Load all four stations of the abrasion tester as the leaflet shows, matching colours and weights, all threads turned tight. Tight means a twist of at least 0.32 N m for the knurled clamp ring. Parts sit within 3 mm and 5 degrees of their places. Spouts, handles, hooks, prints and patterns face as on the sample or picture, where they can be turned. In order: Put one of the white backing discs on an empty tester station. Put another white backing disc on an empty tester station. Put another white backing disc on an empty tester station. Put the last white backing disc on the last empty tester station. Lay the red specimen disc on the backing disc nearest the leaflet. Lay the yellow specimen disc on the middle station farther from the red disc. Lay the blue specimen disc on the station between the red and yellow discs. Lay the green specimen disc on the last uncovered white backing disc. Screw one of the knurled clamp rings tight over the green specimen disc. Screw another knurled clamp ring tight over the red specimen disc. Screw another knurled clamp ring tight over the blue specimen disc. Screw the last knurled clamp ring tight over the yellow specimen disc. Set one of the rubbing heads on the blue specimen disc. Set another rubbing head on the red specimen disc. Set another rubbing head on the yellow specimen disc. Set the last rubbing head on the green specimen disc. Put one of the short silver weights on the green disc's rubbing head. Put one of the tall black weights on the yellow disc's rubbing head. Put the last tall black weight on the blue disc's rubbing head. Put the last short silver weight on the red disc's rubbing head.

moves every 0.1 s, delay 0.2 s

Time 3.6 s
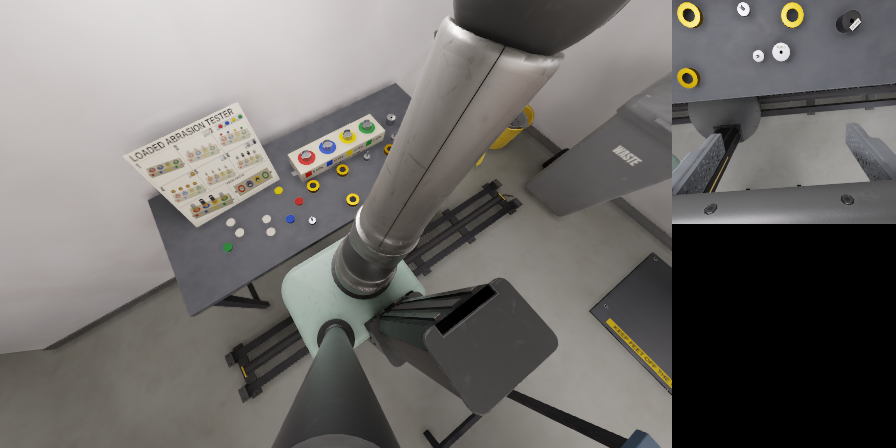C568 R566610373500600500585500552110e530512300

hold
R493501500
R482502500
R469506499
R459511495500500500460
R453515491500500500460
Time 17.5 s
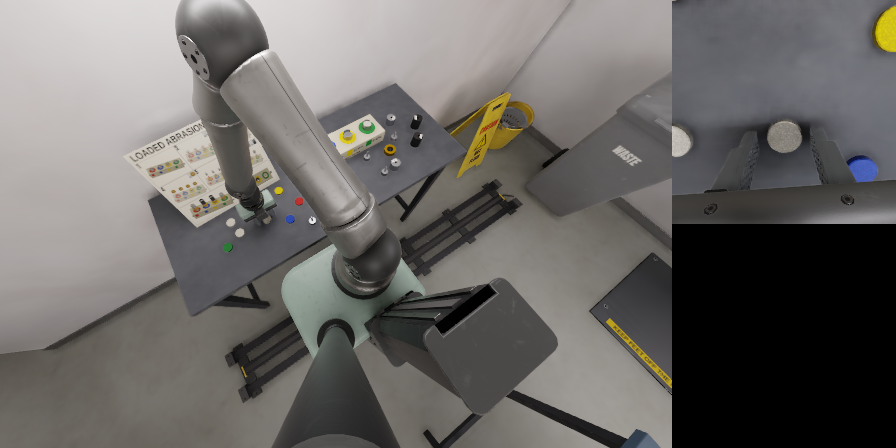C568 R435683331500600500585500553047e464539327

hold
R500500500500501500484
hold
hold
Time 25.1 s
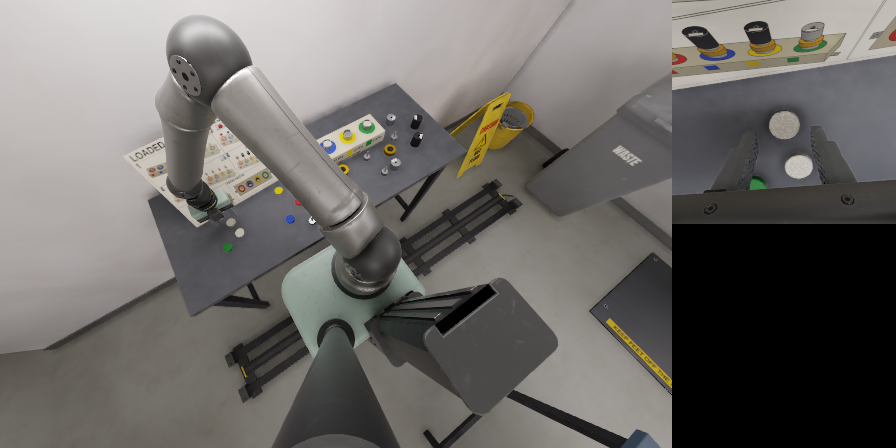C568 R403678328500600500585500552047e457546328

R500510500
R500506500
R500505500
hold
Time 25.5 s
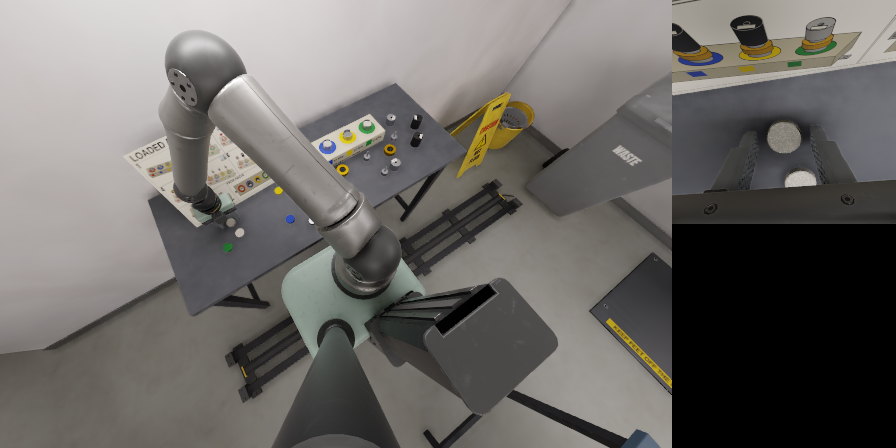C568 R403683329500600500585500553047e454549328

hold
R500500500500499500483
hold
hold
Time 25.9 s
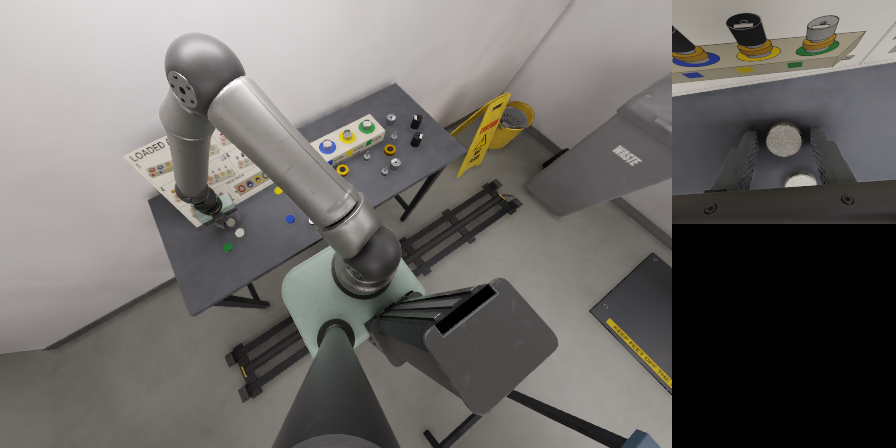C568 R403684329500600500585500553031e454550329

hold
R501498500
R504490503
R509480508e518486505
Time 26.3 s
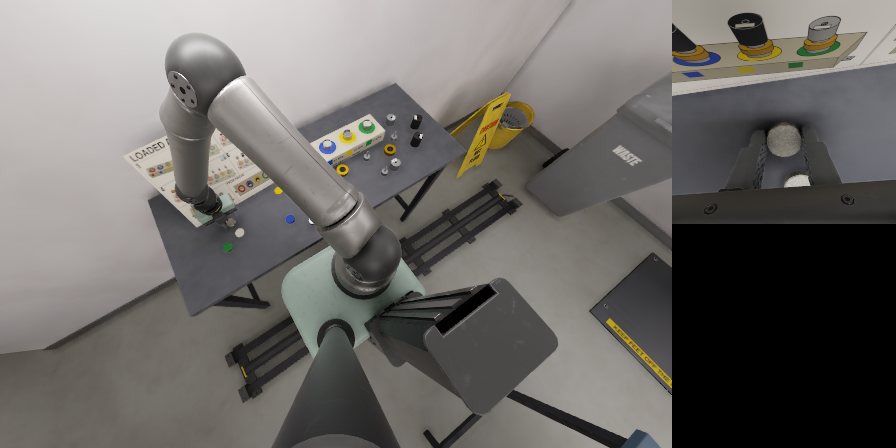C568 R403684329500600500585500553031e454550328

R520475518e528481510
R530475528
R536478533
R538481535
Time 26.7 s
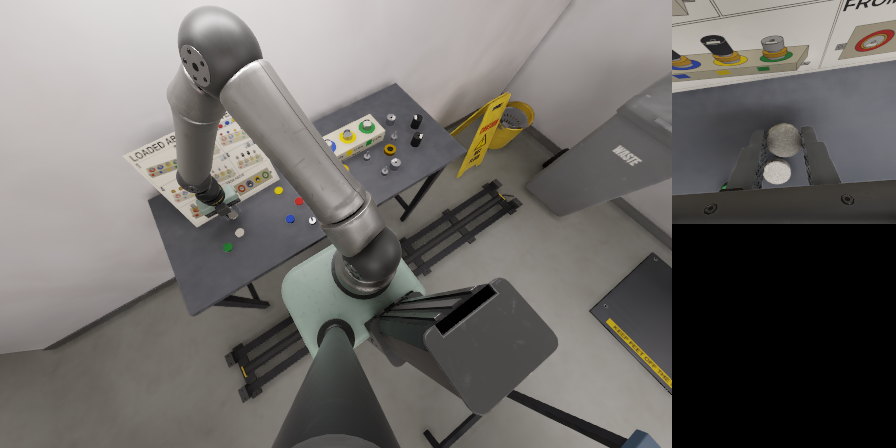C568 R412674336500600500585500553031e465542332

R539484536
R539486536
R539487536e537491510
R540488536e537493510
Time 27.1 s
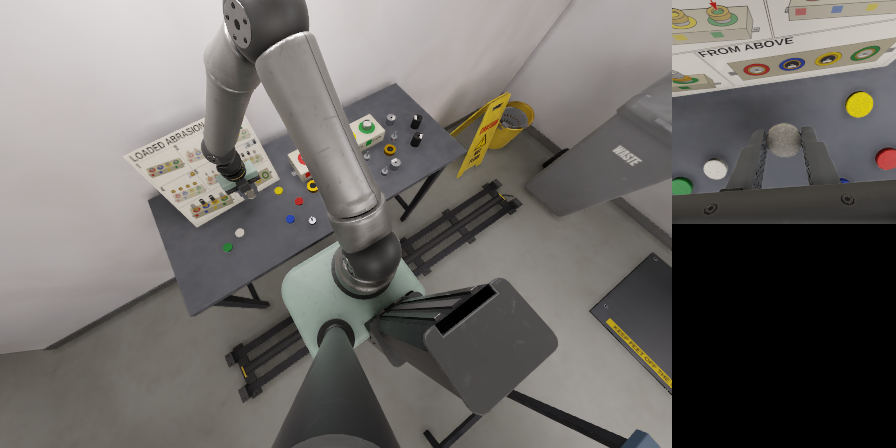C568 R429666352500600500585500553031e481535336

R540489536e534494508
R539491536e532495507
R540492537e531498507
R540493537e530500507
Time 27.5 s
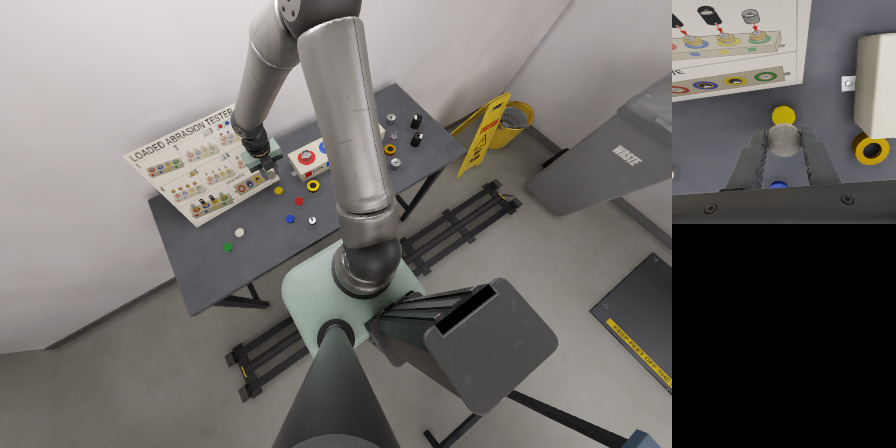C568 R447661368500600500585500553031e497532340

R537496535e527502508
R534499531
R527501525
R519503518
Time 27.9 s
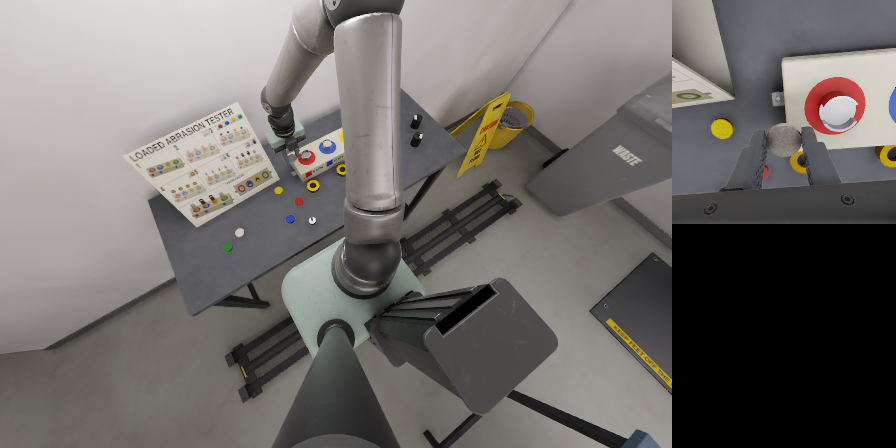C568 R464659383500600500585500553031e509533343

R512504512
R508505507
R505505504
R502505502
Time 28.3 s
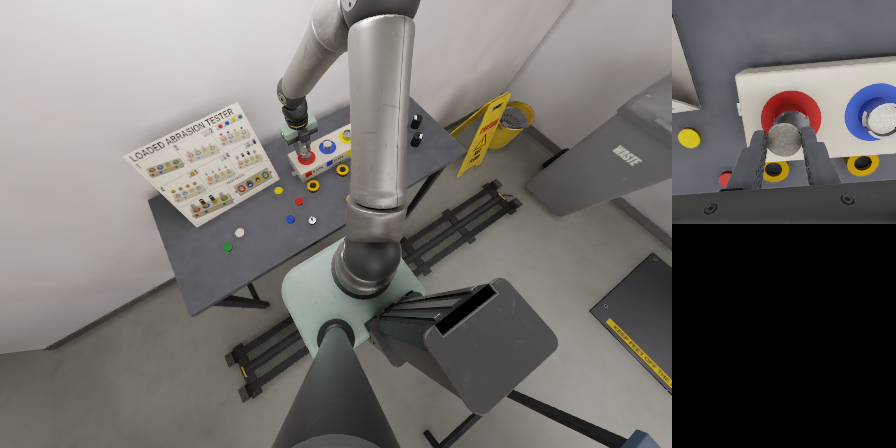C568 R470661388500600500585500553031e512535345

hold
hold
hold
R500504500
R501508500
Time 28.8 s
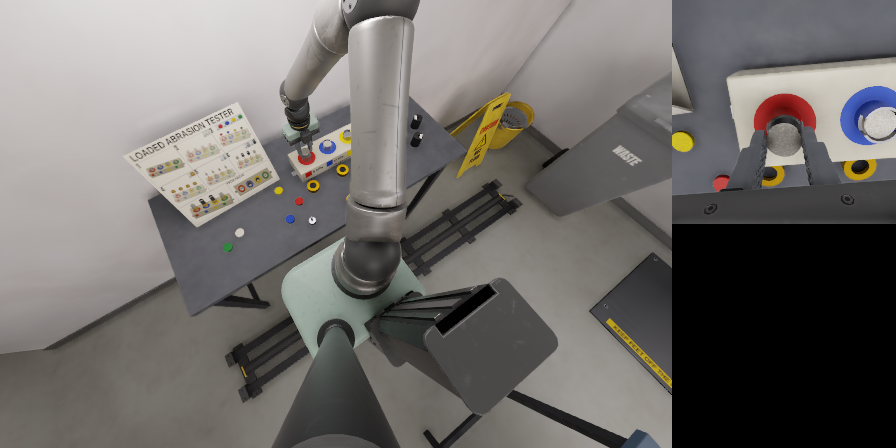C568 R471662389500600500585500553031e513536346

R501508501
R500505500500501500516
hold
hold
